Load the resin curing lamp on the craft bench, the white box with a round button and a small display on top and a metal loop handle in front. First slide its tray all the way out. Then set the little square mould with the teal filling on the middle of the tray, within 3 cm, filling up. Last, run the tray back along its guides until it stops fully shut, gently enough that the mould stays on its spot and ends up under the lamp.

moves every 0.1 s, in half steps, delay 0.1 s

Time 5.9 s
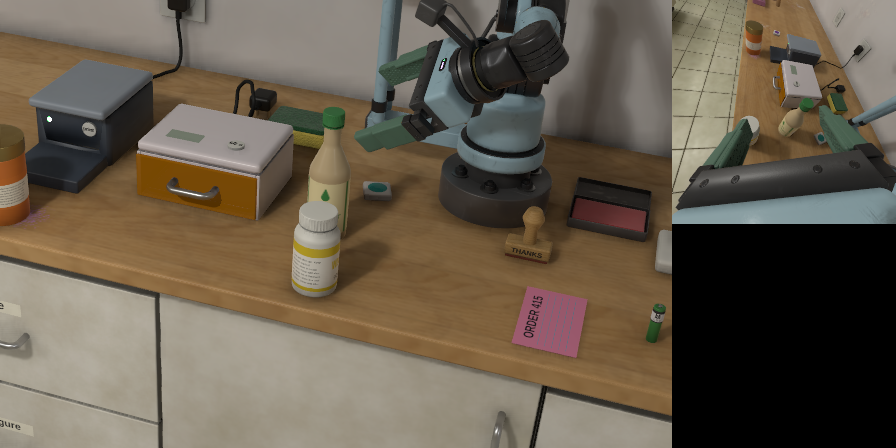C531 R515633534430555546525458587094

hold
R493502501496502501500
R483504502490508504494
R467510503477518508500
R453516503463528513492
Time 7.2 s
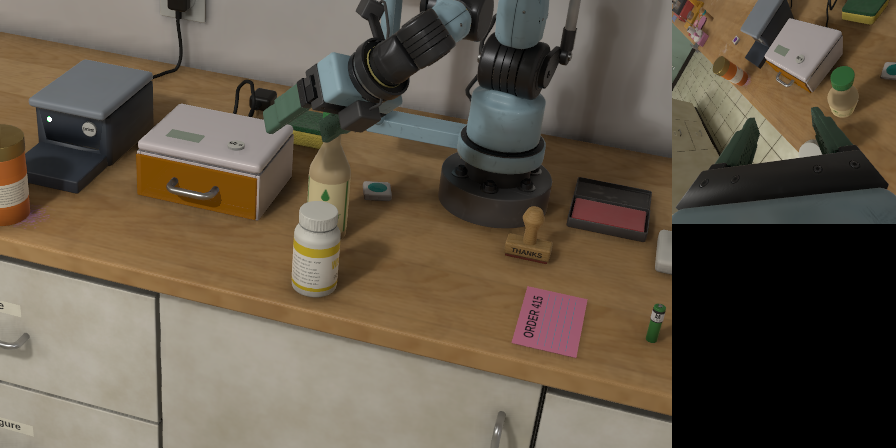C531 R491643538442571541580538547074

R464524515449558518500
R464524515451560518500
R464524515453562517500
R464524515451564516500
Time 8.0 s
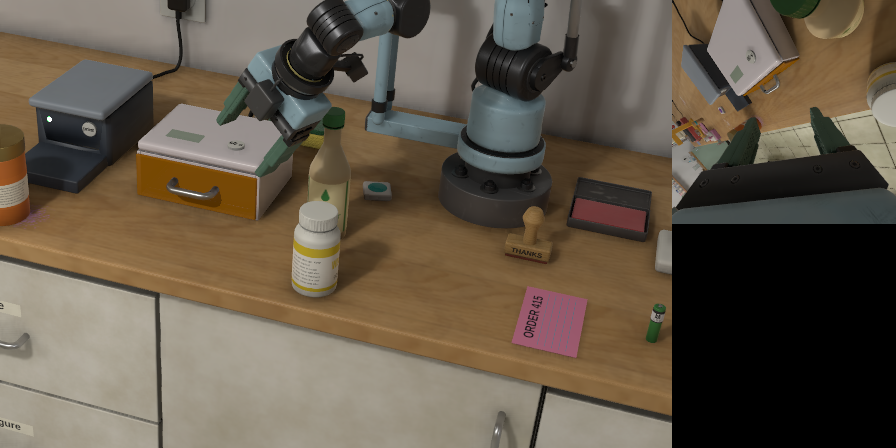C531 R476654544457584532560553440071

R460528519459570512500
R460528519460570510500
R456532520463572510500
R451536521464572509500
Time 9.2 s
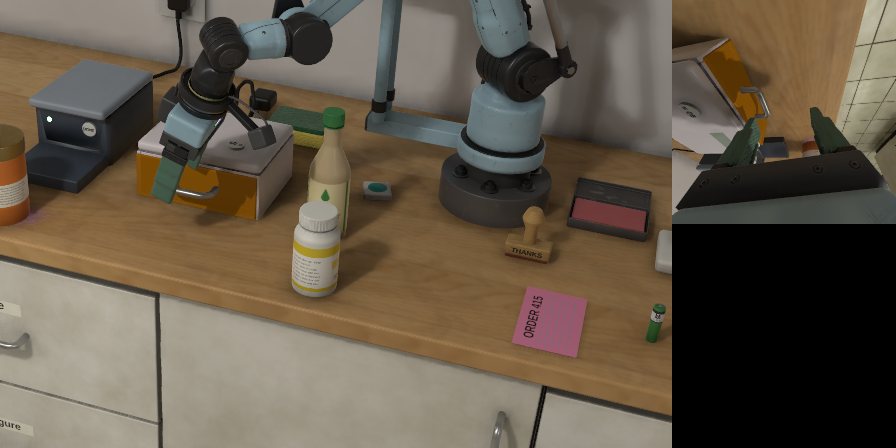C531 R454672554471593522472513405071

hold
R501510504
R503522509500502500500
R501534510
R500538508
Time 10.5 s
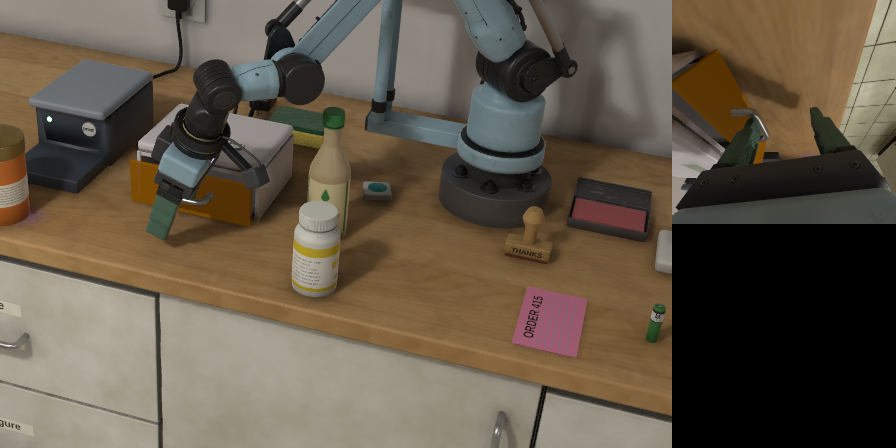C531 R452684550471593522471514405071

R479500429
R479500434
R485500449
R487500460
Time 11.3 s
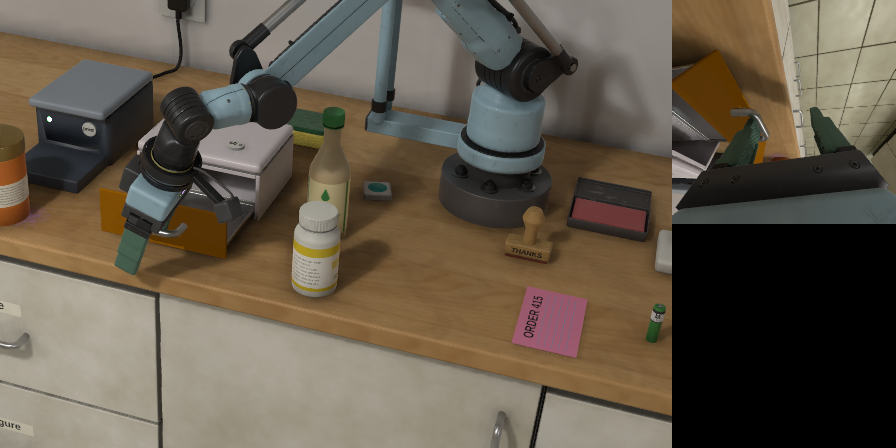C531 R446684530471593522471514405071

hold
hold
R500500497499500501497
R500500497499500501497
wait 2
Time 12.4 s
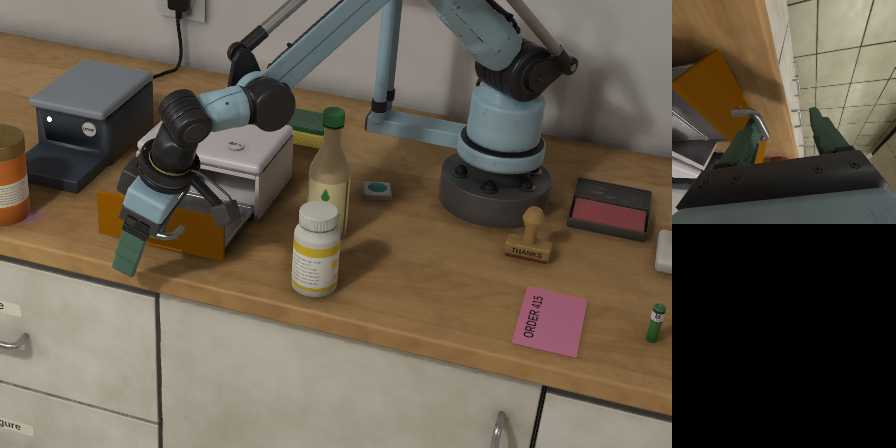C531 R446684529471593522471514405069

R496460501
R492442500
R490430510500504500500
R495426524500508500500
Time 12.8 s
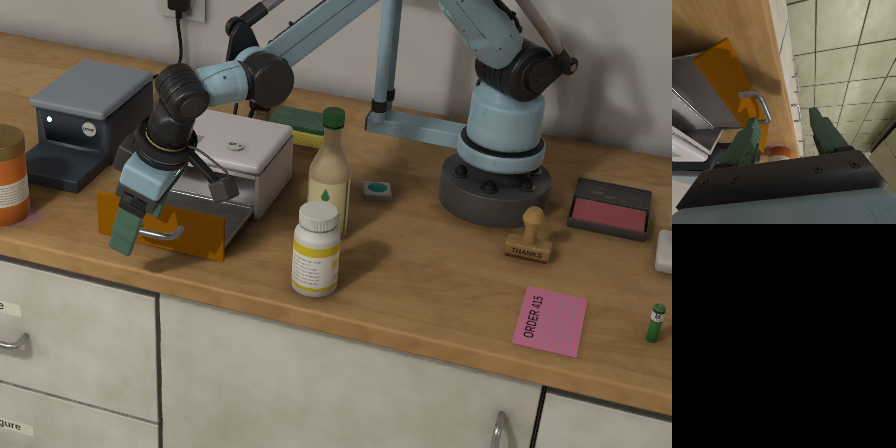C531 R445675529471593522471513405068

R514428544497514500500
R538436558497522500500
R563446570497530500500
R581454575499536501500
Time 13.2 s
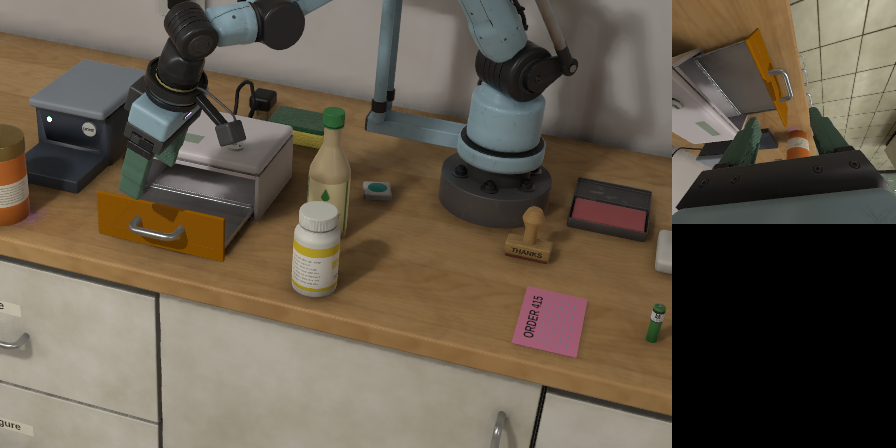C531 R450661539474593524460512409068

R593466575497540503500
R598474572496544501500
R601482572496548501500
R603490571497548500500
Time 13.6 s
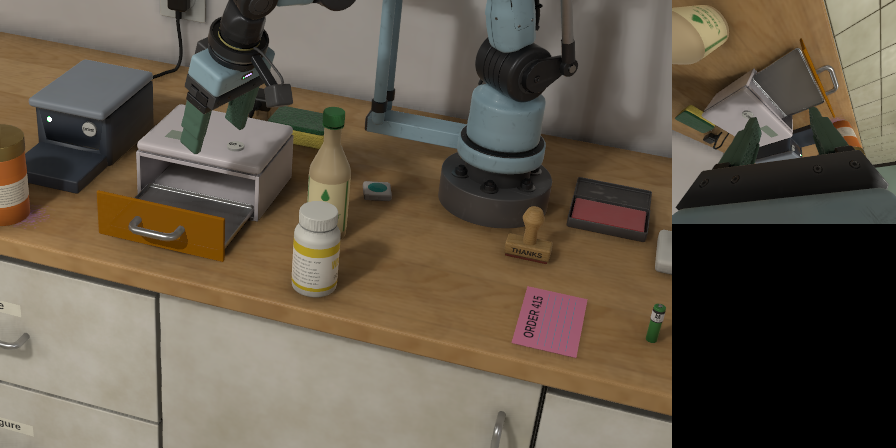C531 R469654554480594528435508425068

R606498568497548500500
R607504567497548503500
R607510567497548503500
R604518564499546501500
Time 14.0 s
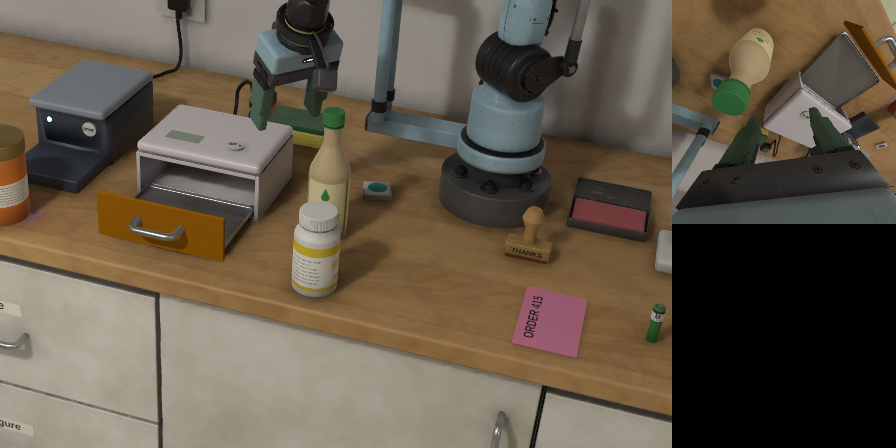C531 R491653568488594531413505451068

R602528561499544501500
R600540559499540501500
R592554556497534500500
R578566550499528501500
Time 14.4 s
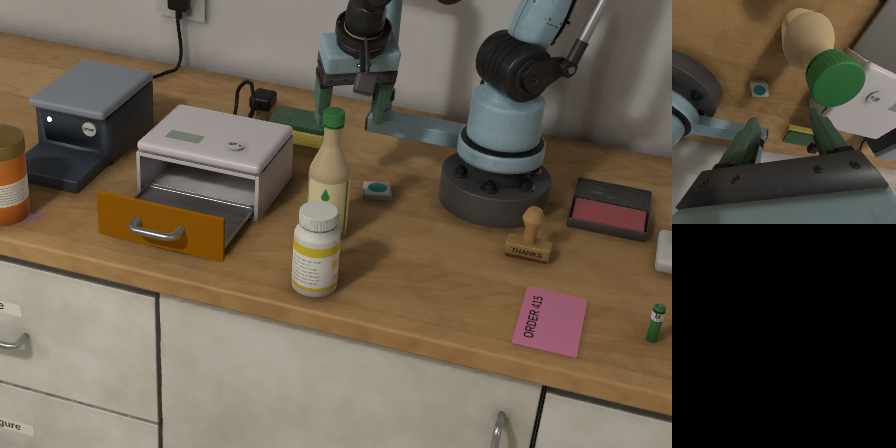C531 R512660581496595532402503478068

R553574535500520500500
R528574523500510500500
R512558513
R504538507
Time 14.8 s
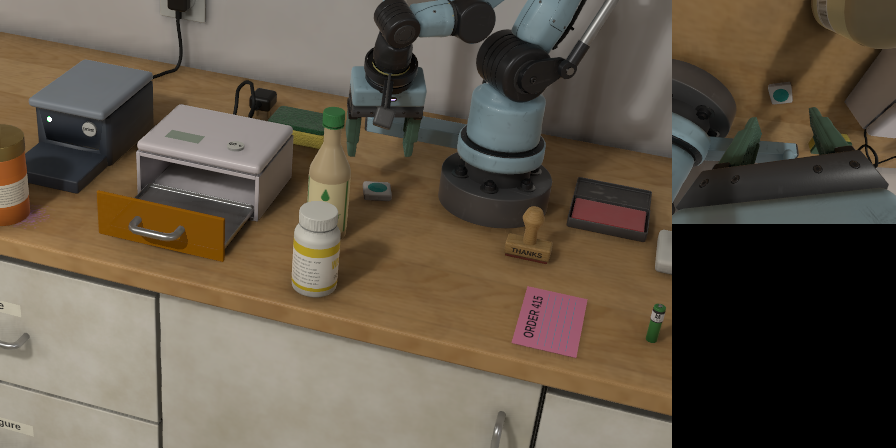C531 R521675588499595531401502490068

R500518503
hold
hold
hold
R500508500500500500486
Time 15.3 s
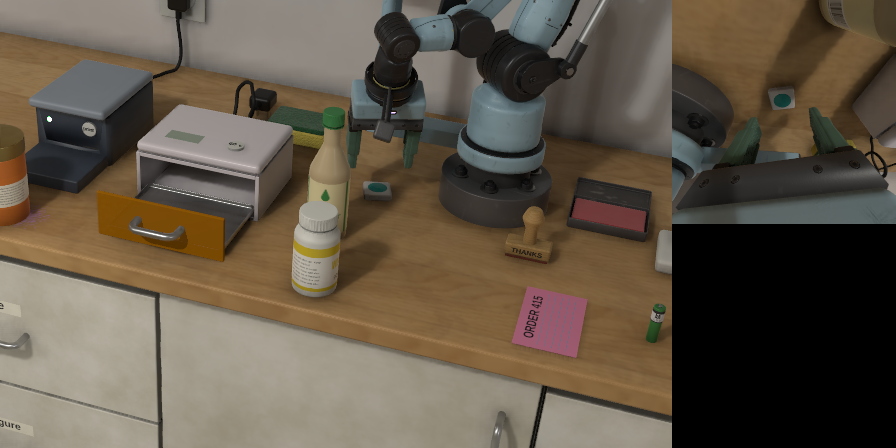C531 R522679588499595531401502490068

R500516503
R498528507503500500500
R498536510
R501536510
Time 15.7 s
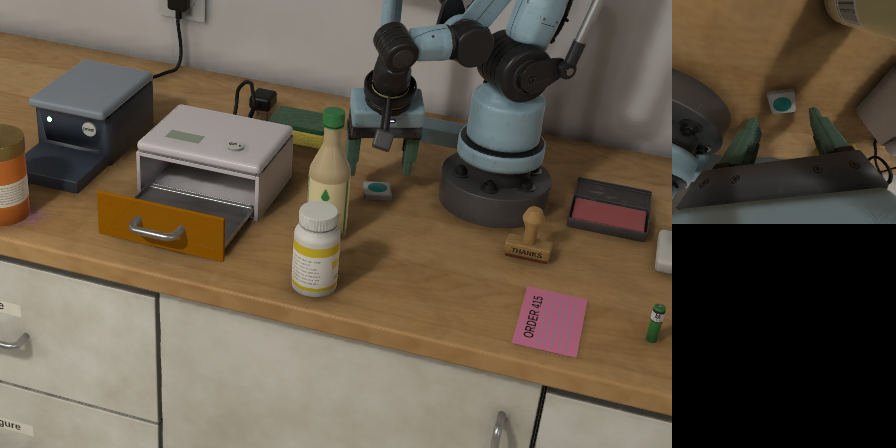C531 R521683589499595532401502490062

R501532507
R501526504
R500518503
hold
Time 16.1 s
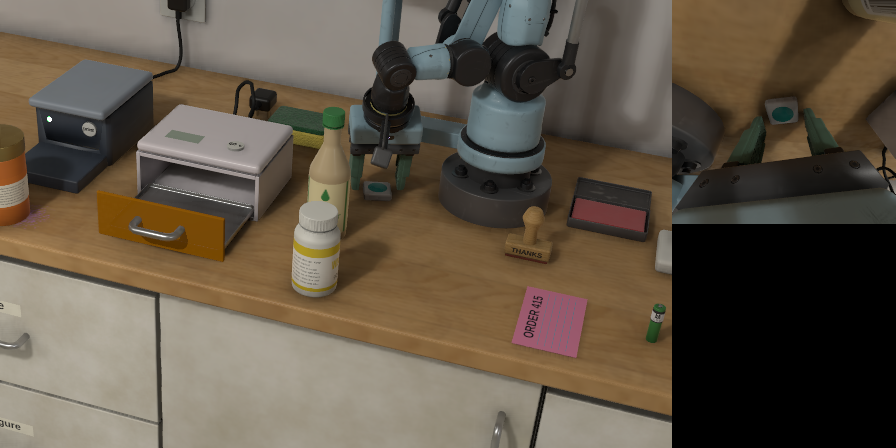C531 R522689591499595532401502490054

R500502500
hold
R500500500500500500480
hold
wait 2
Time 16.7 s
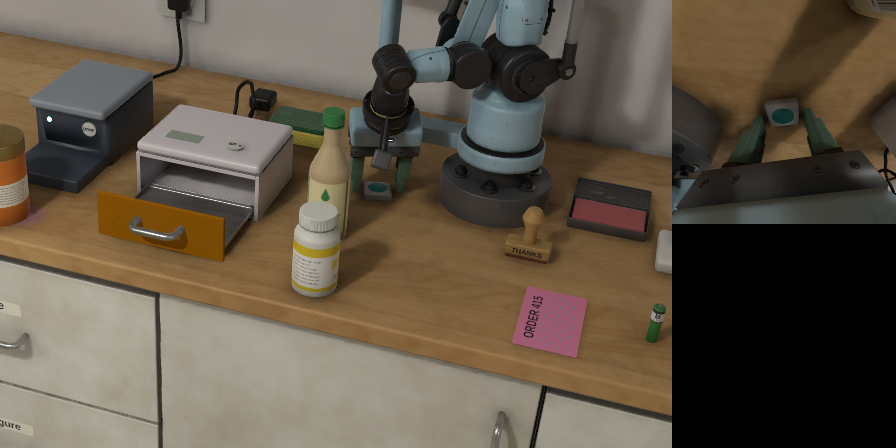C531 R522690591499595532401502490054

hold
hold
hold
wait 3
R500490497
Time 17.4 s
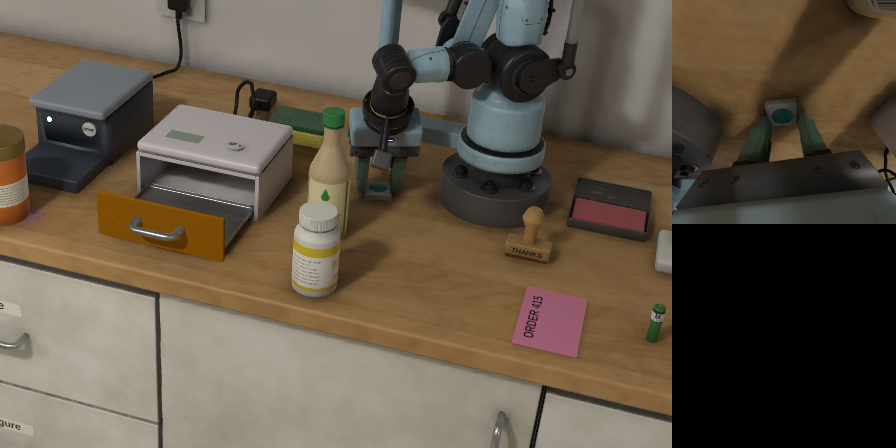C531 R522690591499595532401502490039

R503478494
R509464489500498500500
R510454482
R496442482500490500500
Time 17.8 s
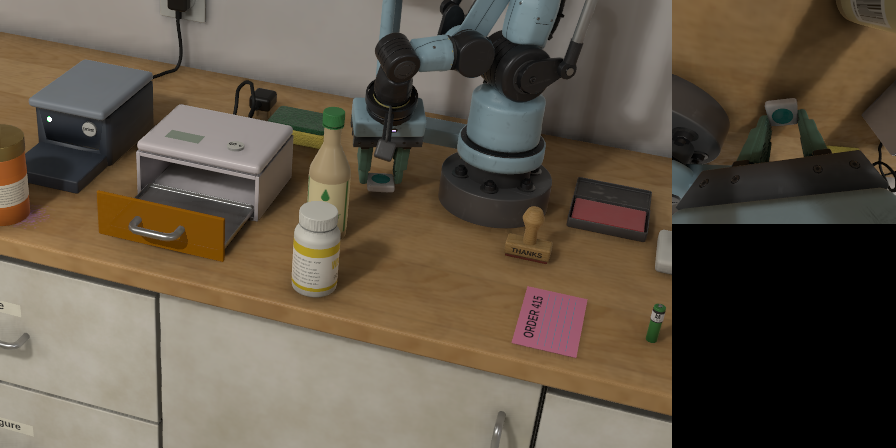C531 R523684589499595532401502489039

R474430484500482500500
R445422486500472500500
R423420488501462501500
R407422489501454501500
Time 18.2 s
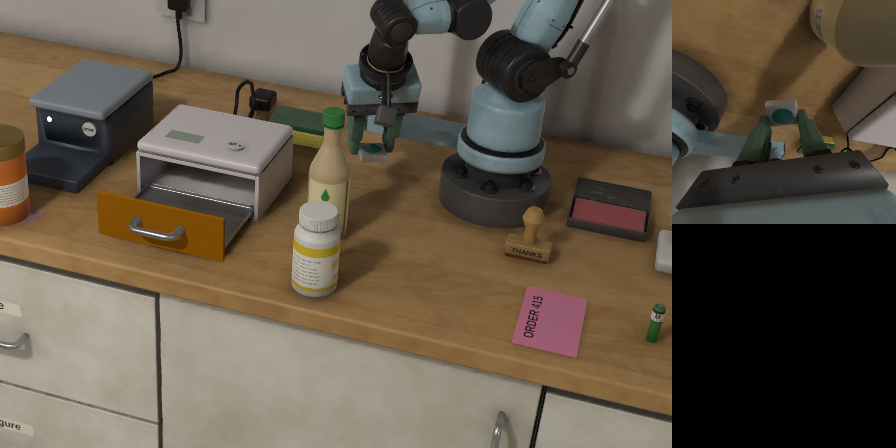C531 R515670586494595532403502474039

R400432487500450503500
R394442484499446501500
R389450478499444501500
R386462470500442503500
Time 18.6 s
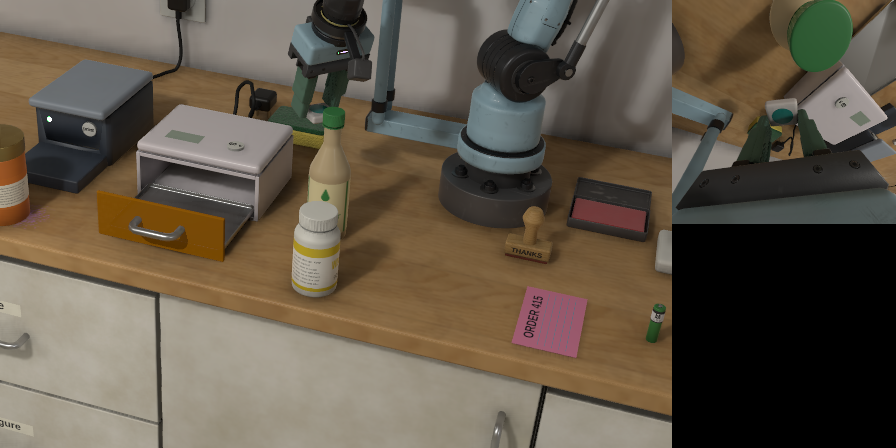C531 R494656583483595527419502441039

R387476461500444503500
R391496452499446501500
R396514442499450501500
R406534435499454501500
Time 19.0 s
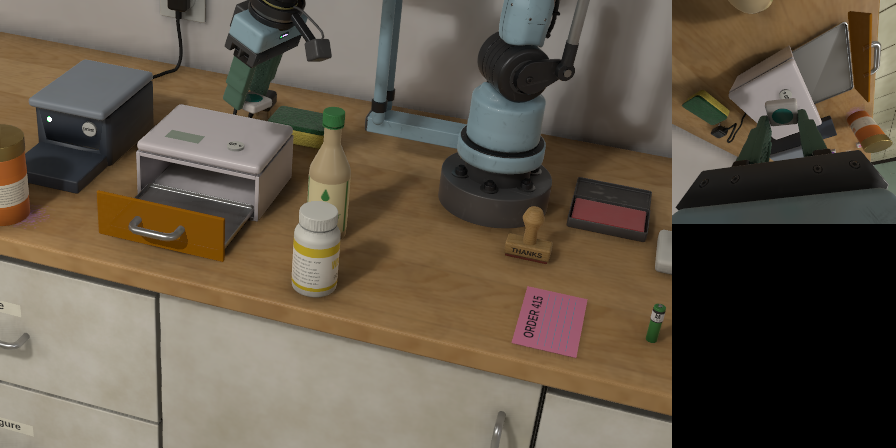C531 R472652574473595518448501415039

R416552428499460501500
R435562434499472501500
R454562442499484501500
R470550460500492500500
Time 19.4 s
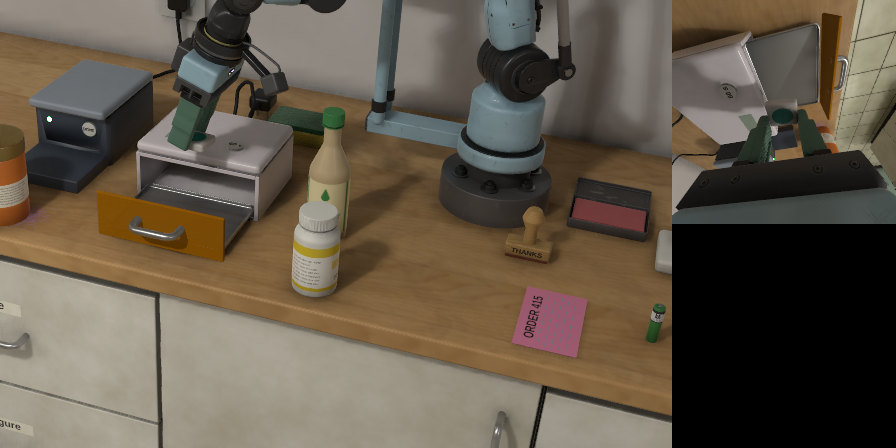C531 R455663561469595510470501405039

R482534475
R492518488
hold
hold
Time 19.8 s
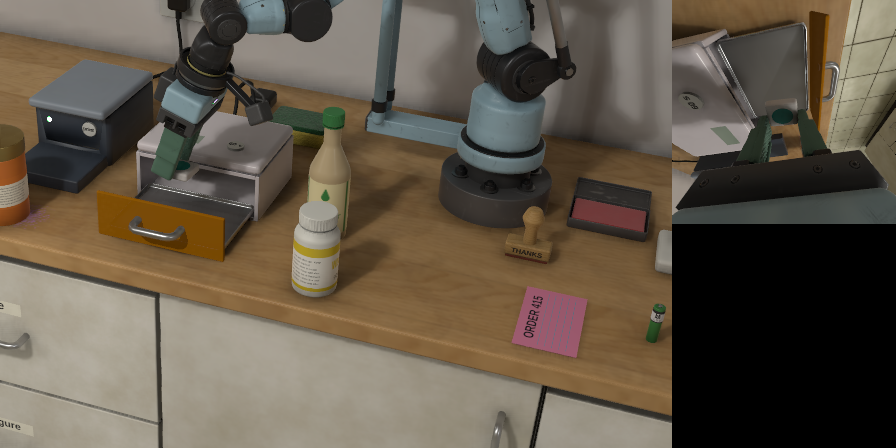C531 R452669556469595510472501404039

R500514500499500499500
R501530501497500497500
R500550503497502497500
R499566501497502497500
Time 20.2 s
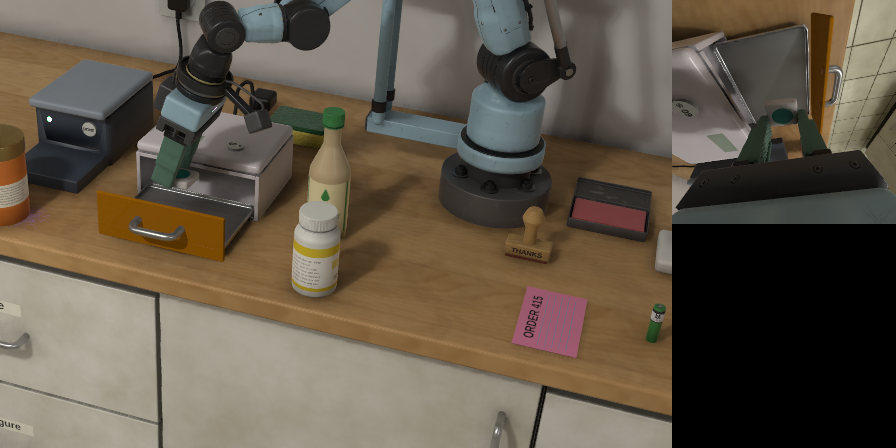C531 R452673557470595509472500404039

R500564500
R501554499
R500536500
R500522500501500499514
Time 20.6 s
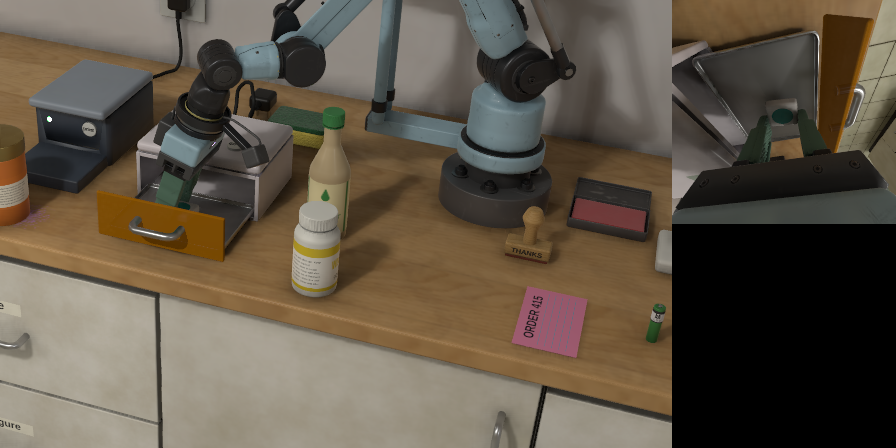C531 R452685557471595508471499404039

R500510500
hold
hold
hold
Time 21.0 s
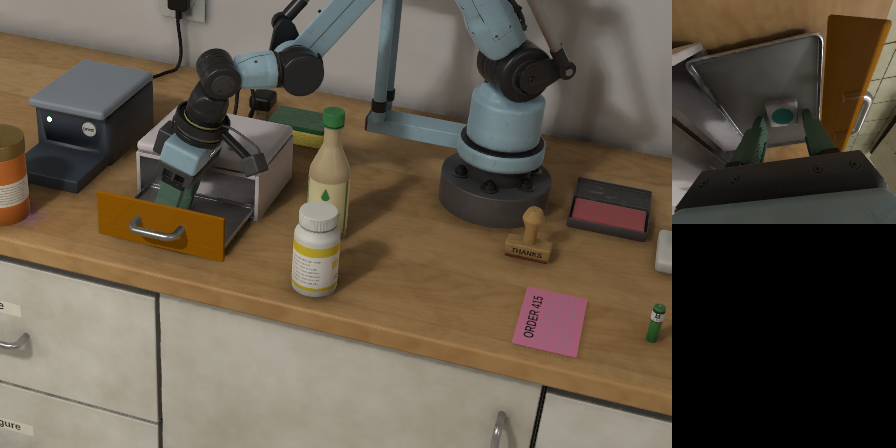C531 R452687557472596509471500404053

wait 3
R500488500
R500472500
R500446500
R500428500
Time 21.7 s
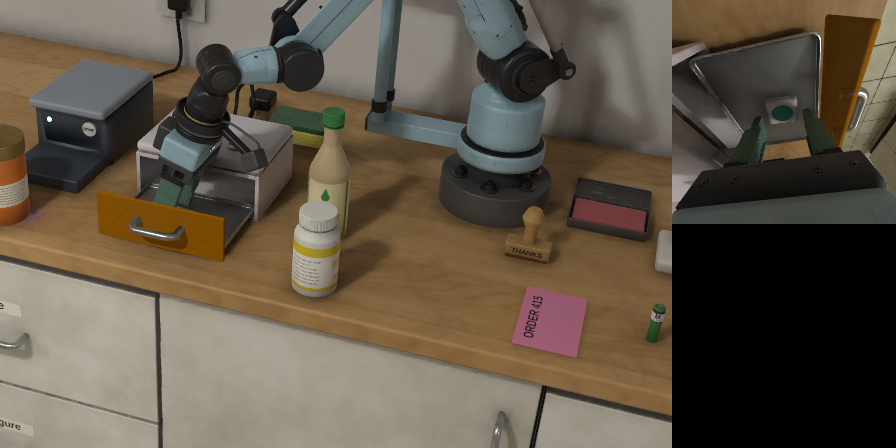C531 R452685557472596508471500404053

R497428491
R495438477
R490456449
R484474425
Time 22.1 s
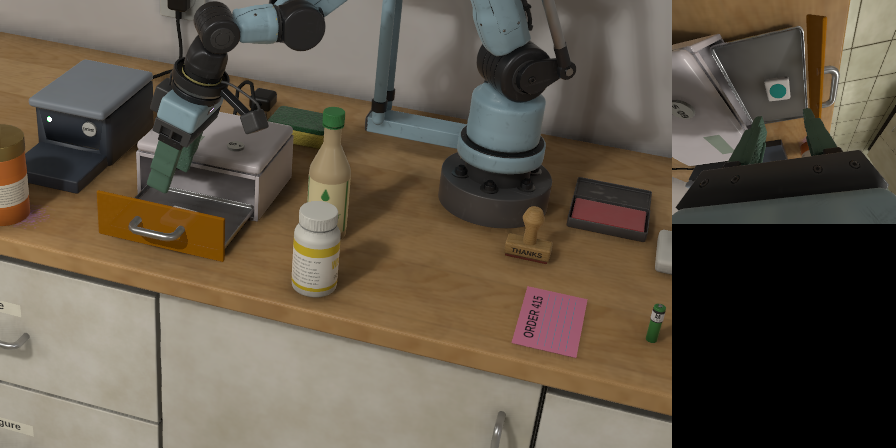C531 R451671554472596508471500404053

R479492405
R477508397
R479526399
R481540410
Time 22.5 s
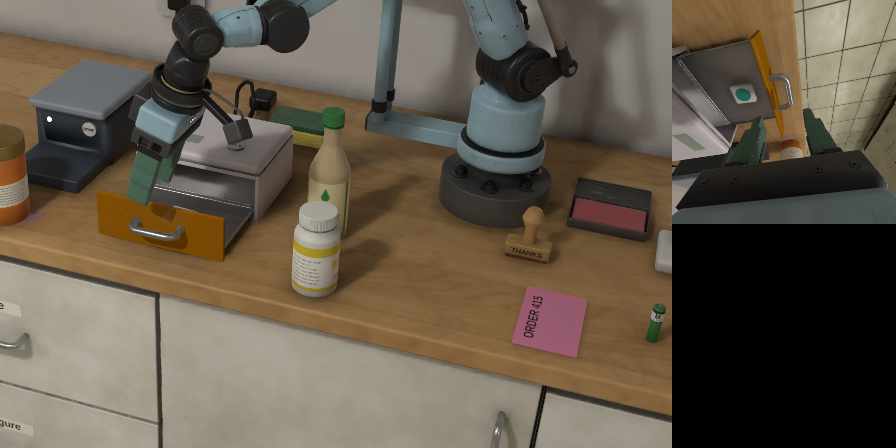C531 R447668536472596509471500404053

R486552439
R491558467
R500552494
R505538514
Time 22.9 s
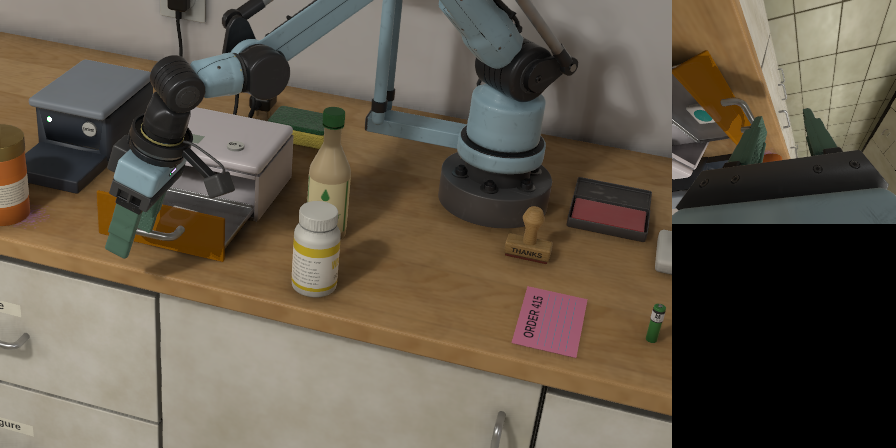C531 R444678523472596509471500404053

R508522529
R510508537
R513500548
R518500560
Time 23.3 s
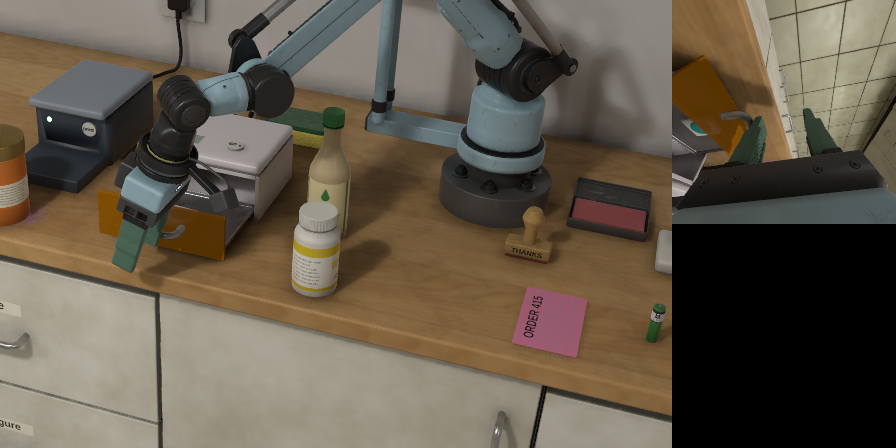C531 R446683527472595508471500404052

R519500567
R521500569
R517500561500500500500
R514500553
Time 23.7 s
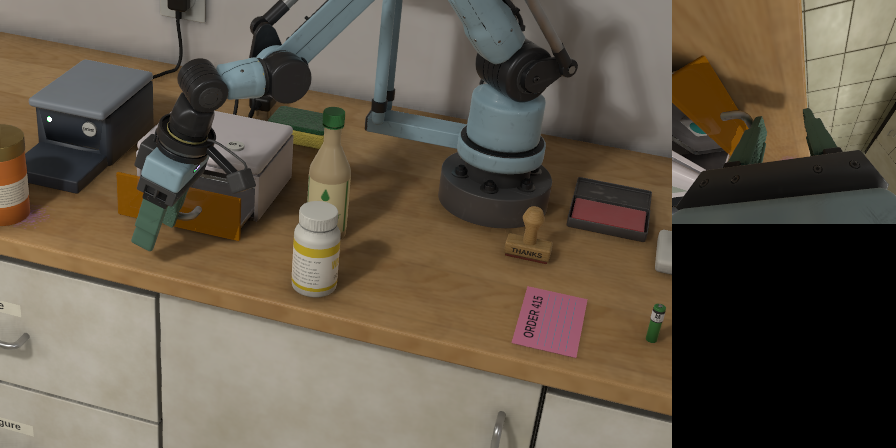C531 R450683540472596508472500404052

R512500541
R508500531
R506500521
R504500516
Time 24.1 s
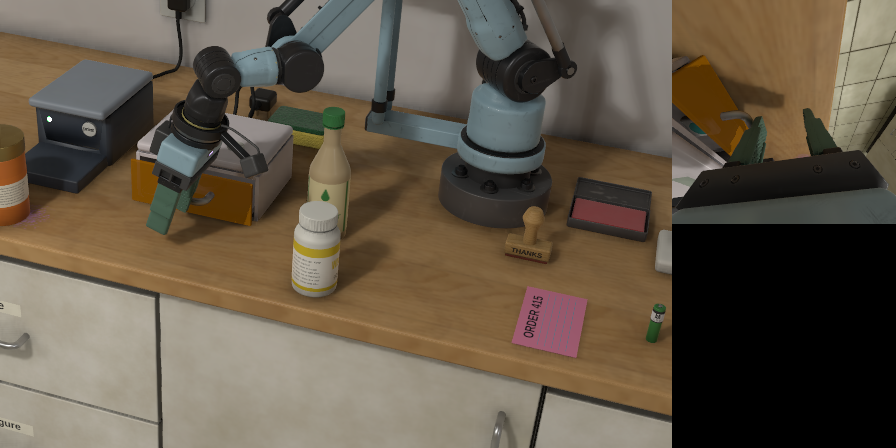C531 R452683549472596508472499404052

R503500511
R503500511
R503500509
R501500507
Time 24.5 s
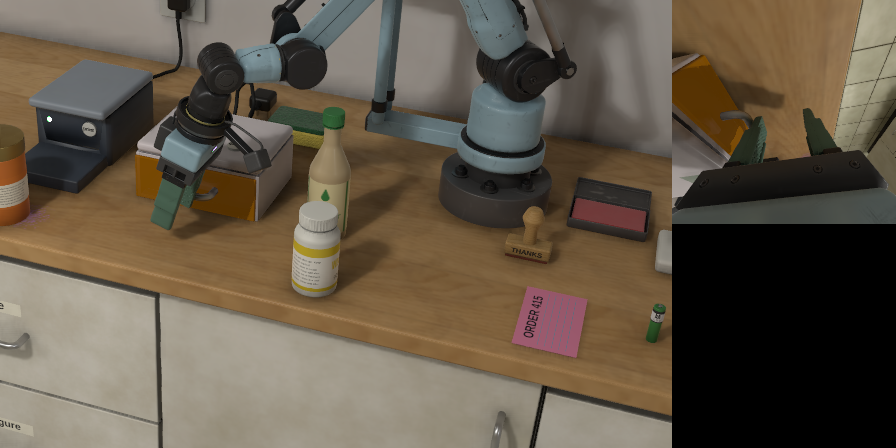C531 R453683552472596508472500404052

hold
R501500504
hold
hold
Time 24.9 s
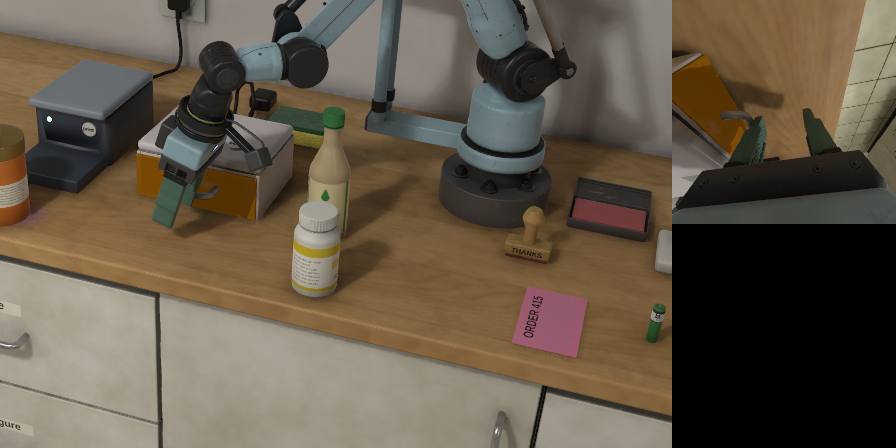C531 R453683553471596508472499404052

hold
R497498491
R495492480500500500540
R491474467500500500540
R490456460500500500540
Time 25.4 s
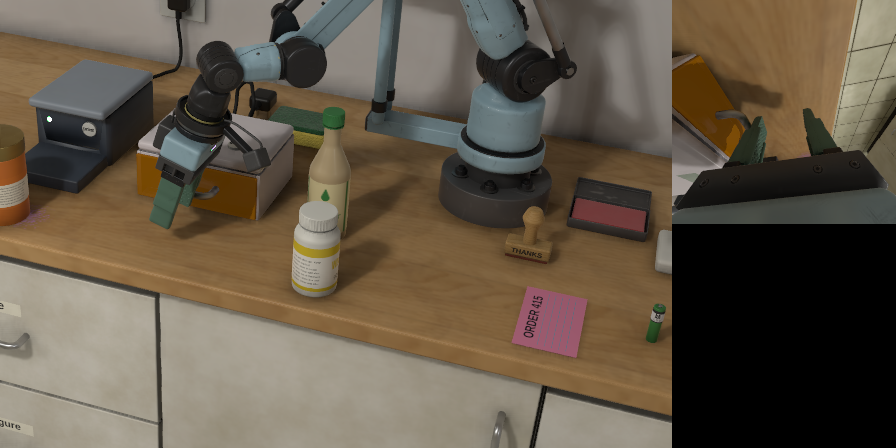C531 R453682550471596508472499404053

R493432460500500500540
R497416467500500500529
R501416477
R502426484
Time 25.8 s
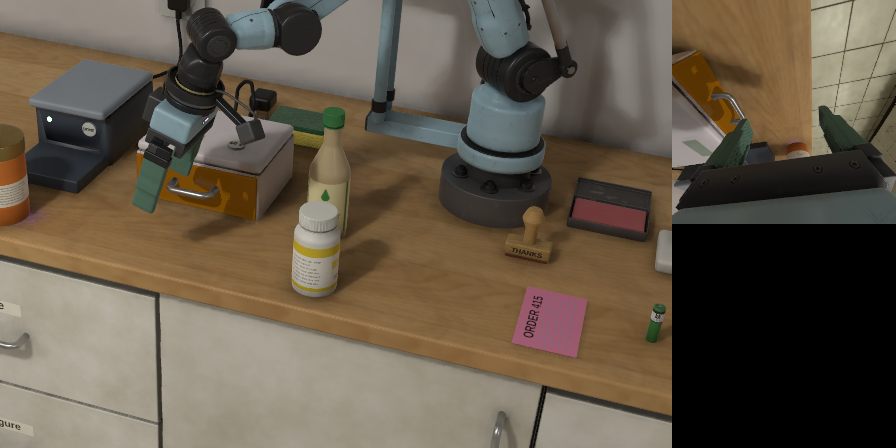C531 R451668543472596508472500404093

R502446490
R502466496
R501484499
hold
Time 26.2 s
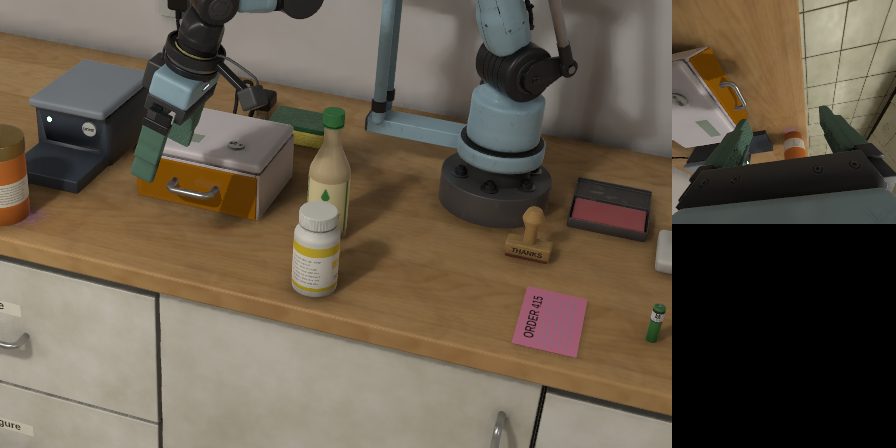C531 R452657541472596508472500404094

hold
hold
hold
hold
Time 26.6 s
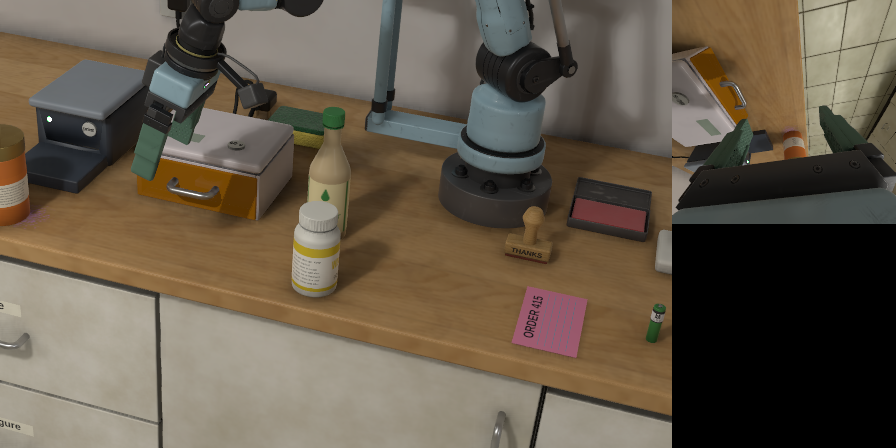C531 R452657541472596508472500404094

hold
hold
hold
hold
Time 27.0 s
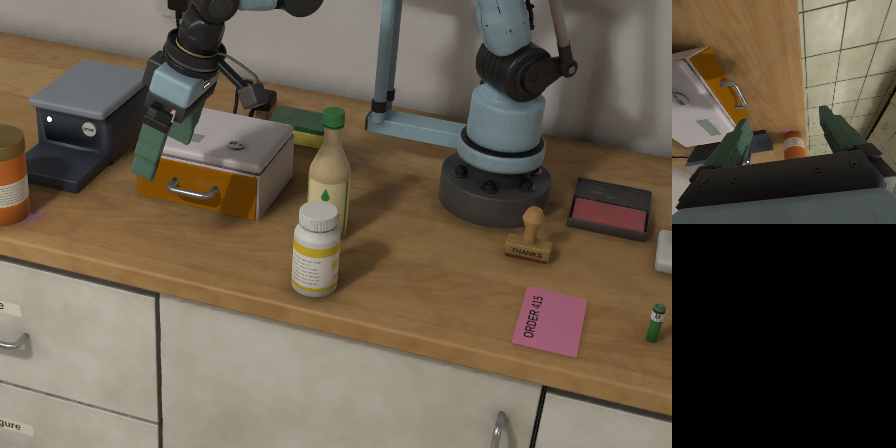C531 R452657541472596508472500404094

hold
hold
hold
hold
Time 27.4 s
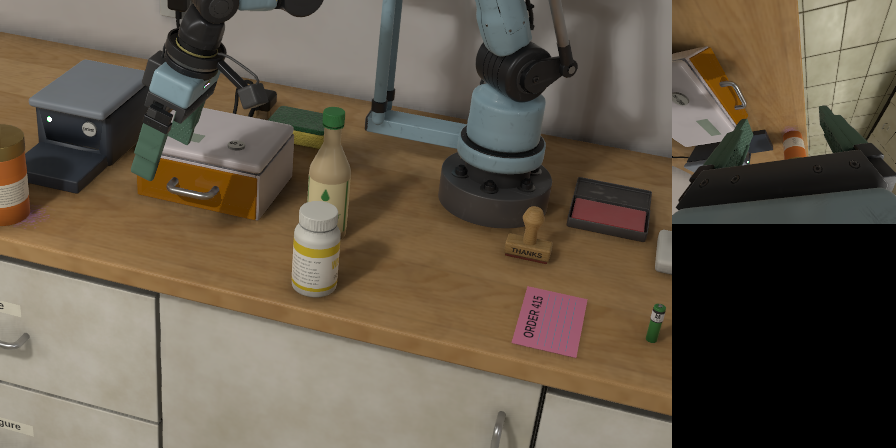C531 R452657541472596508472500404094

hold
hold
hold
hold
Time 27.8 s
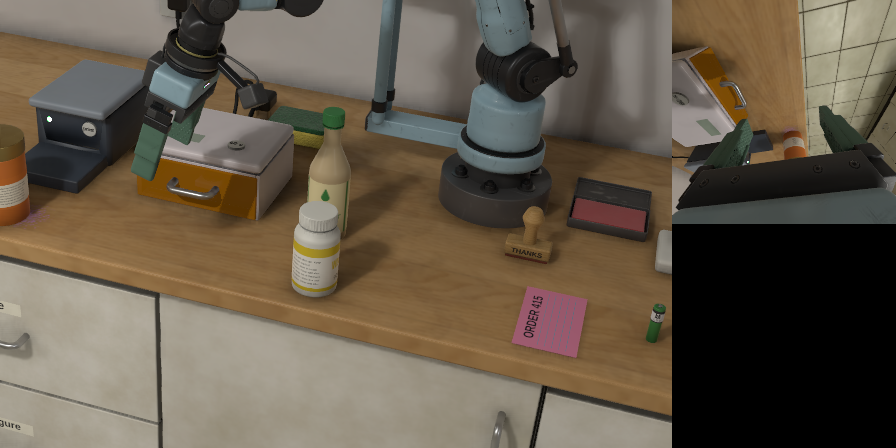C531 R452657541472596508472500404094

done
